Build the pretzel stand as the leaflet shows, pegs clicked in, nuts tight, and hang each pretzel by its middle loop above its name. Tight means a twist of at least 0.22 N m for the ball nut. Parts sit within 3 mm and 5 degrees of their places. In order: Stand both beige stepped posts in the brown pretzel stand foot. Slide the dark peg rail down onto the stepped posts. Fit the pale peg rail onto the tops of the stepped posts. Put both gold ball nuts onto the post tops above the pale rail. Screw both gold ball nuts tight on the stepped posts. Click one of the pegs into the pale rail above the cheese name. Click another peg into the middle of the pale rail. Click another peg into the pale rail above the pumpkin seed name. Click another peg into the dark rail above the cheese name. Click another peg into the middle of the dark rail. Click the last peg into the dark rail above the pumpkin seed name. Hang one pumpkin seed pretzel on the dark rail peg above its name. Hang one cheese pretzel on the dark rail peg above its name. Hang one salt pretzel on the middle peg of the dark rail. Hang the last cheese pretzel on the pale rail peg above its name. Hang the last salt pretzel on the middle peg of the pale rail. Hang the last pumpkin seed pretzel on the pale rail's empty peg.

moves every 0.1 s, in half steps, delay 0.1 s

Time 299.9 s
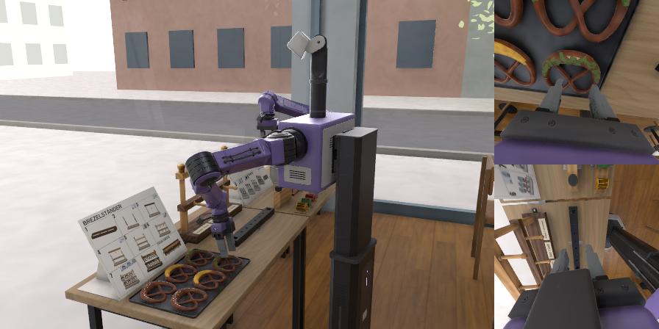C515 R524612767500600500596500471034e600585790 L481691639519598491544500590050e467589575

L508500462500488500500 B500500475
R504500502500502500500 L509500460500488500500 B500500475
L508500457500488500500 B500500474
L508500457500488500500 B500500474
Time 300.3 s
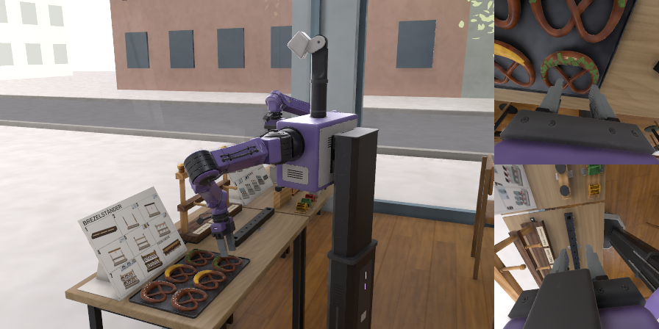C515 R533612771500600500593500464034e610585788 L481691640519598491544500590050e466589576

L510498458500488500500 B500500474
L508500457500486500500 B500500475
L509500455498486499500 B500500475
L509500455498486499500 B500500475
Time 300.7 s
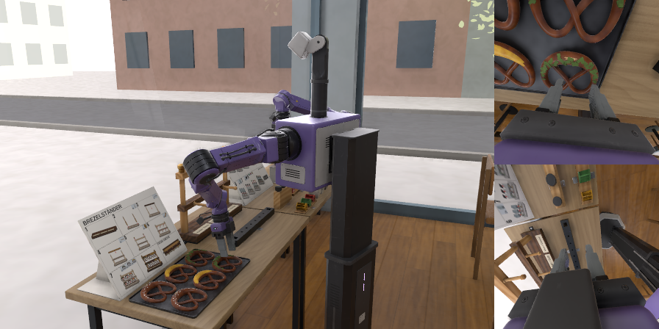C515 R542612774500600500590500457034e620585785 L481691640519598491545500590050e466588577

L508500457500488500500 B500500475
R498498499 L508500457500488500500 B500500476
L510500458500488500500 B500500477
R496500498500498500500 L508500457499488502500 B500500478
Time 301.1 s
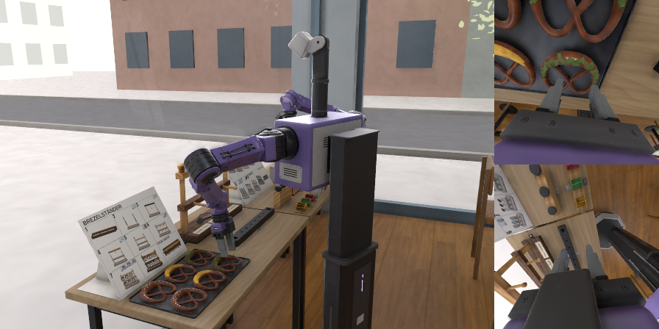C515 R550612776500600500587500450034e629585781 L481691640519598491544500590050e467588577

R496500498 L509500460500488500500 B500500478
R496500498 L508500462500488500500 B500500479
R496500500 L507500463500488500500e533490470 B500500481
R494500499 L506500465500490500500 B500500482
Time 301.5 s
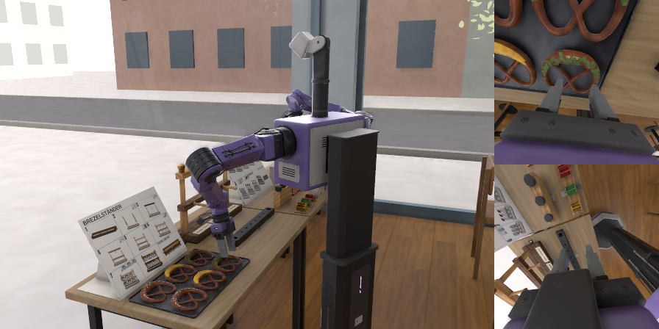C515 R557612778500600500584500446034e636585778 L481691639519598491544500590050e468587577

R494500499500498500500 L506500465500490500500 B500500483
R494500499 L505500467500490500500 B500500484
R494500499e492506503 L506500470498490499500 B500500486
R494500499e489508504 L505500471498492499500 B500500488
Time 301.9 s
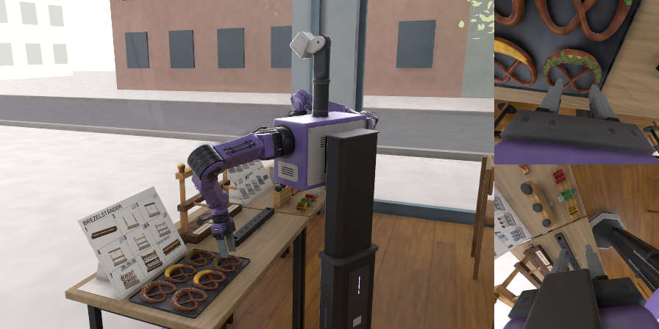C515 R562612778500600500582500442034e642585775 L481691638519598491543500590050e470585577

R492500498500498500500 L505500476500492500500 B500500489
R492500498 L505500478 B500500490
R492498498 L504500479500494500500 B500500492
R494500499500498500500 L505500482 B500500494
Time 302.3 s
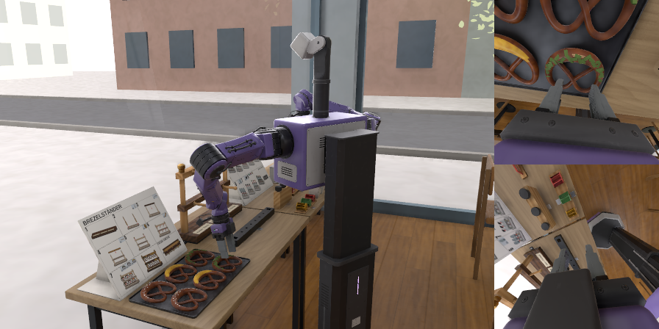C515 R565612779500600500580500440034e644586773 L482691637519598491541500591050e472584577

R491500500 L504500484500496500500 B500500496
R491500500501498498500 L504500488500496500500 B500500497
R491500500 L503500490
R492500498500498500500 L502500492
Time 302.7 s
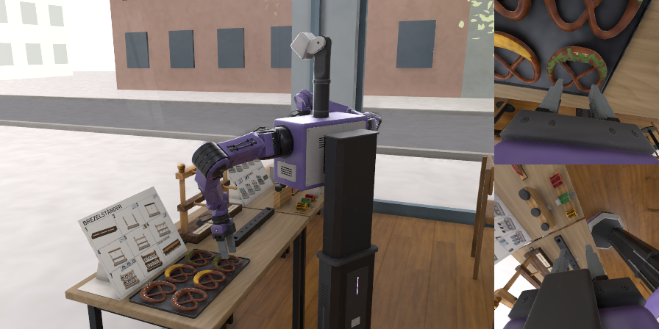C515 R566612779500600500580500440034e644586773 L482691636520598492540500591050e474583576

R494500499 L501500494500498500500
R494500499 L500500496
hold
hold
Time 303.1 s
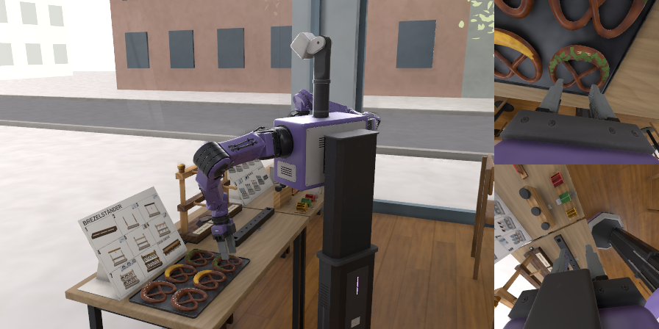C515 R565612779500600500580500440034e643586773 L482691635520598492540500592050e474582576

hold
hold
L503522499
L507542499
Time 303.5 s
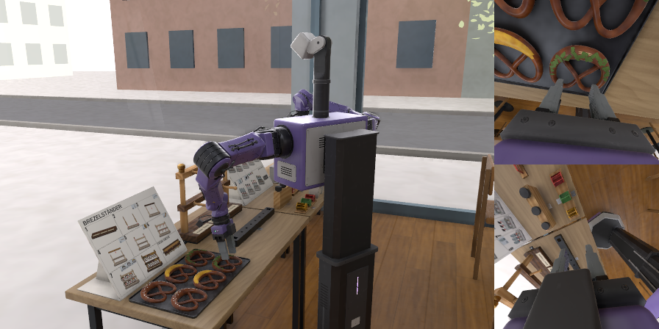C515 R564612779500600500580500440034e643586774 L482691635520598492539500592050e475582576

L509556500
L508554497
L505538498
hold
